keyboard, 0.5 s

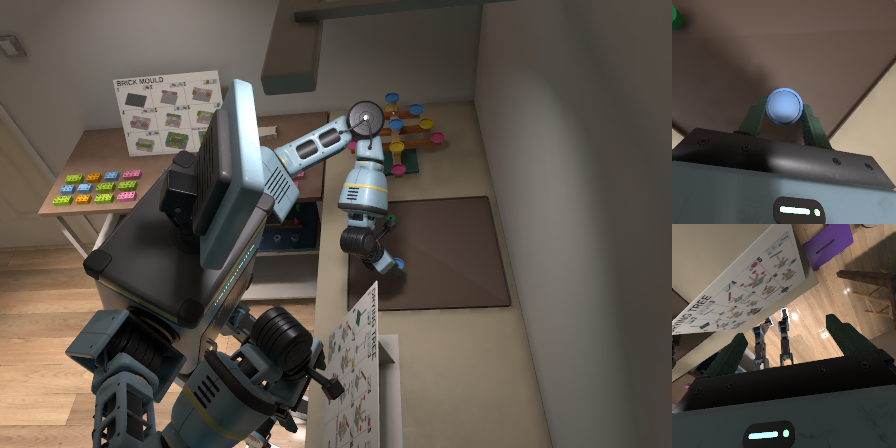R -164 871 367, 0 100 0, -40 0 -92, 110. L 18 1201 875, 43 87 24, 46 1 -89, 46. Base. Camera 1274, -9 75 66, 99 12 0

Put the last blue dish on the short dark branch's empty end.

L> d34 r46 w100 k1 j2 x7
